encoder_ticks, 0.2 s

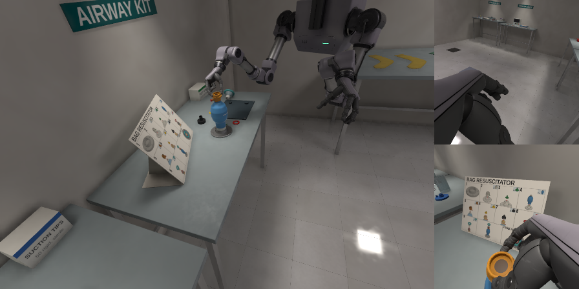R joints 37 -5 97 5 -88 47, 663 -186 237, 24 57 -78, 87 -48 -9, 23, tips 15 19 124, 22 69 125, 5 45 62, -12 44 55, -28 40 51. L joints 15 0 127 -25 -93 76, 518 341 243, 64 -19 -74, -28 -96 0, 96, tips 15 12 123, 26 -105 124, 5 -106 125, -16 -106 122, -40 -102 103. Torso joints 399. Base. Camera 1248 622 654, -45 -66 -60, -77 63 -12
2467,1995,3154,2106,1050,2580,23,15,19,124,22,69,125,5,45,62,-12,44,55,-28,40,51,2222,2049,3488,1759,994,2908,96,15,12,123,26,-105,124,5,-106,125,-16,-106,122,-40,-102,103,399,0,0,2048

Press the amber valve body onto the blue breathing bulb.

2467,1996,3154,2107,1049,2581,9,16,23,124,22,65,124,5,45,63,-12,44,56,-27,40,51,2221,2049,3488,1759,995,2909,96,15,12,123,26,-105,124,5,-106,125,-16,-106,122,-40,-102,103,399,0,0,2048
